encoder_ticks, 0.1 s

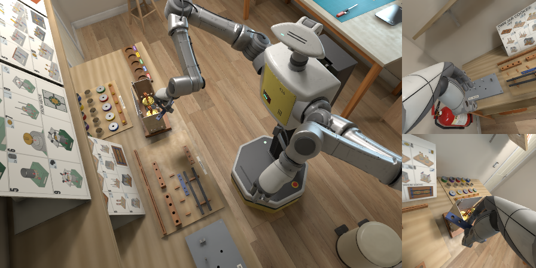R joints 115 59 -106 128 85 -93 146, 579 -205 1104, 1 1 -100, 52 -86 0, 3, tips 18 38 122, 19 66 123, 7 48 68, -11 47 60. L joints 47 115 -8 144 100 -82 75, 426 362 1254, 0 -1 -100, -96 -26 0, 35, tips 14 -25 134, 26 -77 136, 7 -77 135, -11 -43 71. Torso joints 725. Base. Camera 659 554 2061, -15 -50 -85, -90 42 -8
3356,2723,848,3509,3014,995,3709,3,18,38,122,19,66,123,7,48,68,-11,47,60,2578,3352,1959,3687,3181,1117,2900,35,14,-25,134,26,-77,136,7,-77,135,-11,-43,71,725,0,0,2048

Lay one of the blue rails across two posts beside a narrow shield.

3349,2779,820,3485,3019,979,3712,0,25,62,111,23,44,111,7,48,68,-11,46,60,2578,3354,1957,3688,3181,1119,2900,35,14,-25,134,26,-76,136,7,-77,135,-11,-43,71,725,0,0,2048
